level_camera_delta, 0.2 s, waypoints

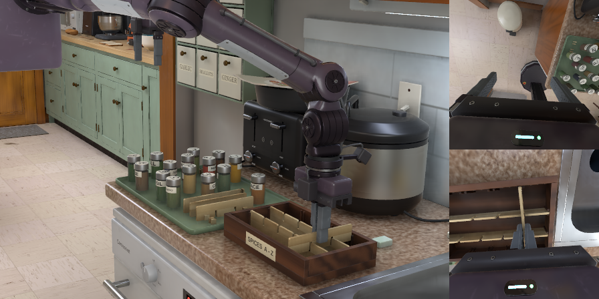R 184 465 1157, 0 100 0, 52 0 -85, 3. L -217 235 1910, 0 100 0, 55 0 -83, 110. Base. Camera 527, 0 25 97, 100 -1 0

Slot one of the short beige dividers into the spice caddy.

R501510500500501501497 L500500500500500500500 B500500500
